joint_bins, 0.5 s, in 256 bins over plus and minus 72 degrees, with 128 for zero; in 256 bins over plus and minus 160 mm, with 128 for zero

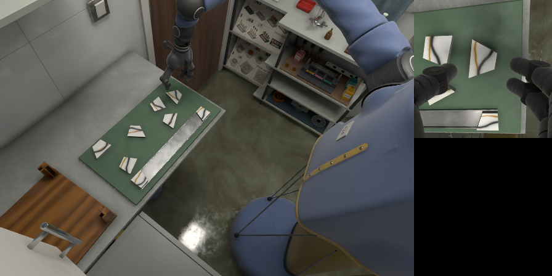R joints 107 36 -110 107 -71 7 -91, 776 -156 109, 10 7 -99, -33 -94 -10, 67, tips 0 -46 177, 15 44 178, -15 44 178. Torso joints 722. Base. Camera 388 507 985, 15 -47 -87, -90 -44 8

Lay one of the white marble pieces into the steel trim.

126 121 121 119 127 134 129 113 128 128 128 128 128 128 128 128 128 127 128 128 128
